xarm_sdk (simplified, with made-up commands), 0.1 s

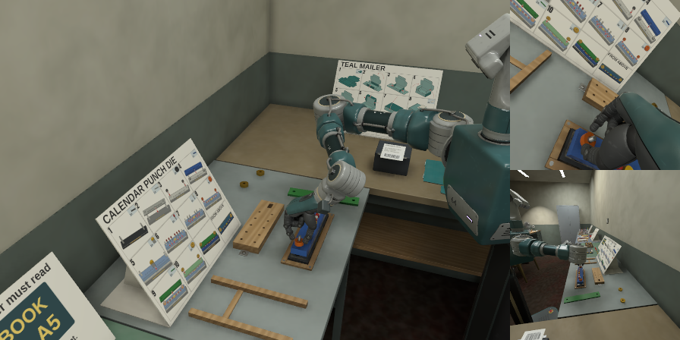R 446 -135 875, 1 1 -100, 84 -54 0, 12, tips 16 27 124, 16 63 126, 6 44 67, -10 42 59, -22 41 54. Base. Camera 676 831 1632, -10 -87 -49, -99 12 0
arm.set_servo_cartesian([445.8, -135.5, 875.1, 179.7, -0.5, 57.2])
arm.set_gripper_position(103)
arm.move_thumb(16.3, 26.9, 124.4)
arm.move_index(15.7, 63.3, 125.9)
arm.move_middle(6.4, 43.8, 66.7)
arm.move_ring(-10.2, 41.6, 59.3)
arm.move_little(-22.0, 40.8, 53.7)
base.move(0.0, 0.0, 0.0)

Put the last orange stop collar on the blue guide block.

arm.set_servo_cartesian([445.6, -135.8, 903.6, 179.8, -0.5, 57.2])
arm.set_gripper_position(169)
arm.move_thumb(16.3, 20.4, 124.4)
arm.move_index(15.7, 70.8, 125.9)
arm.move_middle(6.4, 43.7, 67.7)
arm.move_ring(-10.3, 41.6, 60.4)
arm.move_little(-21.8, 40.8, 54.7)
